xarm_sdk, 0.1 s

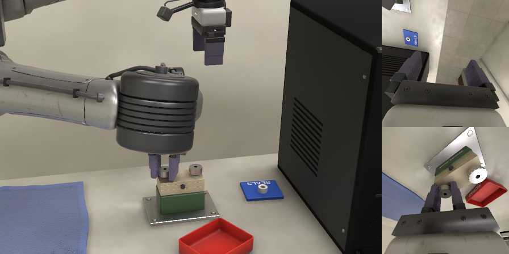R 404 -153 95, 0 0 -100, 90 -43 0, 25. L 540 52 264, 0 0 -100, 0 100 0, 94. Camera 223 -1149 650, 21 89 -42, 97 -22 1
right.set_servo_cartesian([404.1, -153.2, 95.5, -179.8, 0.1, 64.3])
right.set_gripper_position(224)
left.set_servo_cartesian([539.7, 52.4, 264.3, -179.9, 0.0, -180.0])
left.set_gripper_position(850)

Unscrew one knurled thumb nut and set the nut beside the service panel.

right.set_servo_cartesian([405.9, -152.1, 94.5, -179.8, 0.1, 41.8])
right.set_gripper_position(353)
left.set_servo_cartesian([540.0, 52.9, 264.7, -180.0, 0.0, -180.0])
